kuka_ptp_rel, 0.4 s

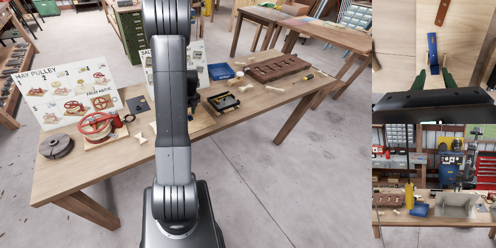R joints 5 42 91 0 47 -35, 531 -109 48, 0 0 -100, 50 -87 0, 42. Torso joints 483. Base. Camera -90 -11 663, 66 -9 -74, -13 -99 0

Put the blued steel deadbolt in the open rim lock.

PTP_REL {A1 0.28, A2 1.64, A3 0.07, A4 -0.01, A5 -1.69, A6 -0.27}
